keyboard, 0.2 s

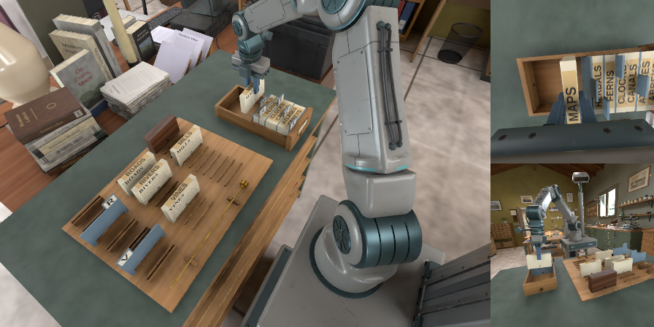R 14 564 722, 5 100 7, 84 0 -55, 20. Base. Camera 697, -1 81 59, 100 2 0

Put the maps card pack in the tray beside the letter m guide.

> a1 f6 s1 x19
